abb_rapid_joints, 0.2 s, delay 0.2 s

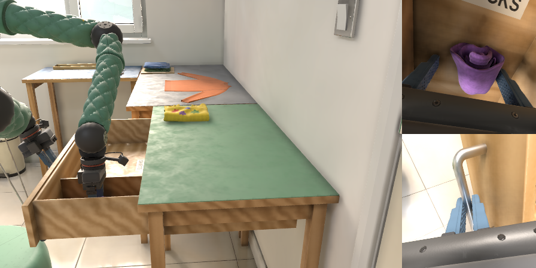R joints 72 42 -124 141 19 -85 24, 424 -127 692, 44 0 -90, 90 2 44, 12. L joints 83 -10 -118 81 85 -54 96, 615 -354 661, 1 -14 -99, 4 -99 14, 94. Torso joints 643. Base. Camera 856 -1258 1220, 7 93 -35, 100 -7 0
T_ROB_R: MoveAbsJ [71.6,41.6,-124.3,141.1,18.8,-85.3,23.8], vmax, fine, tool0;
T_ROB_R: g_MoveTo 11.7;
T_ROB_L: MoveAbsJ [82.8,-9.5,-118.3,80.9,84.9,-54.1,96.3], vmax, fine, tool0;
T_ROB_L: g_MoveTo 93.6;
Set_torso [643.0];
Set_base [0.0,0.0,0.0];

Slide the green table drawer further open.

T_ROB_R: MoveAbsJ [71.6,41.5,-124.2,141.1,18.8,-85.2,23.9], vmax, fine, tool0;
T_ROB_R: g_MoveTo 0.4;
T_ROB_L: MoveAbsJ [83.3,-10.0,-118.8,80.7,85.9,-54.7,96.2], vmax, fine, tool0;
Set_torso [642.1];
Set_base [-0.1,0.1,0.0];
